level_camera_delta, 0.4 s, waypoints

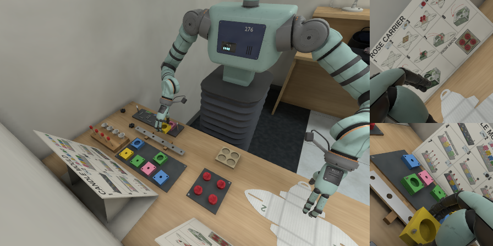R -124 580 609, 0 100 0, -54 0 -84, 45, tips 12 11 104, 18 68 106, 3 68 105. L 339 485 210, 0 100 0, 56 0 83, 81, tips 13 10 103, 18 -89 104, 3 -89 105. Base. Camera 1467, -2 67 74, 100 3 0

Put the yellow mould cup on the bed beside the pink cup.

R471501592500501500485t501514498i499490499m500494499 L500500500
